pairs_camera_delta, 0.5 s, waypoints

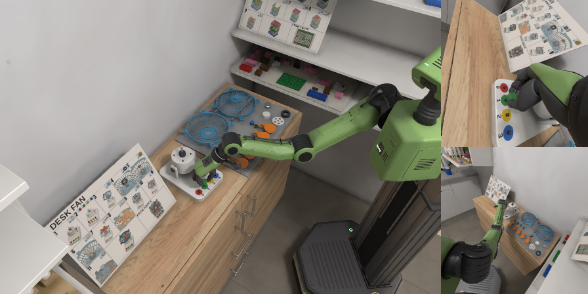R -64 135 1449, -5 56 82, -94 25 -23, 13, tips 14 32 125, 24 60 126, 6 58 125, -10 43 56. Base. Camera 2041, 1 -67 -74

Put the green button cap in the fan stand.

position x=-1 y=+4 z=+8 rotation rx=+0.3 ry=-0.1 rz=+0.2 grip=-13 thumb thumb_x=+2 thumb_y=+10 thumb_z=-3 index index_x=-1 index_y=-7 index_z=-3 middle middle_x=+0 middle_y=-4 middle_z=-2 ring ring_x=+0 ring_y=+0 ring_z=+0 | base forward=+0 left=+0 turn_left=+0.0
